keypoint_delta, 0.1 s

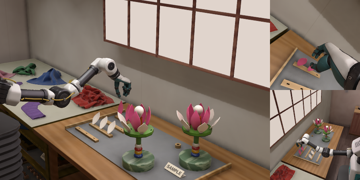R -64 754 2074, 2 100 0, 79 -2 61, 23, tips 15 28 124, 24 66 125, 6 66 125, -10 40 66, -21 39 60. Base. Camera 915, 0 33 94, 100 -1 0

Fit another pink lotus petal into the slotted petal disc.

R495513517499501501499500502t500500501i500500500m500500500r500500500l500500500 B500500500
